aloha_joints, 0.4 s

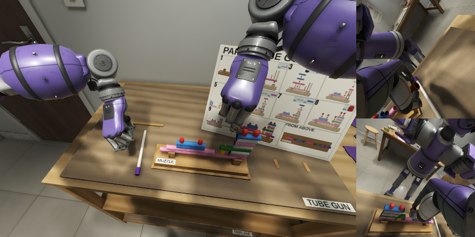R joints 128 9 -86 75 132 -109 -105, 422 24 196, 0 0 -100, -100 1 0, 2, tips 15 34 125, 16 57 126, 7 45 63, -10 43 55. L joints 95 84 -73 117 122 -90 -136, 328 284 72, 21 -32 -92, 93 36 8, 7, tips 17 -31 106, 18 -61 108, 7 -45 63, -10 -43 56. Torso joints 373. Base. Head 28 46. Camera 175 38 433, 61 33 -72, 47 -88 0
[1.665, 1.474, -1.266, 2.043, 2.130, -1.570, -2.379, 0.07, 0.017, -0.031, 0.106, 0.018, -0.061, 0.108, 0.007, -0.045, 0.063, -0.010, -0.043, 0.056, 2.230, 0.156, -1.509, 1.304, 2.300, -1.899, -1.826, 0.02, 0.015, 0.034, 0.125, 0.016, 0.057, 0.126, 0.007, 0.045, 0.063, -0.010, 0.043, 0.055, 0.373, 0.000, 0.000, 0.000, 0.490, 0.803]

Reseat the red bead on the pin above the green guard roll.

[1.664, 1.474, -1.266, 2.042, 2.130, -1.569, -2.380, 0.00, 0.017, -0.036, 0.104, 0.019, -0.053, 0.104, 0.007, -0.045, 0.063, -0.010, -0.043, 0.055, 2.200, 0.117, -1.617, 1.325, 2.244, -1.886, -2.029, 0.01, 0.016, 0.043, 0.122, 0.017, 0.047, 0.123, 0.007, 0.045, 0.063, -0.010, 0.043, 0.056, 0.373, 0.000, 0.000, 0.000, 0.487, 0.803]
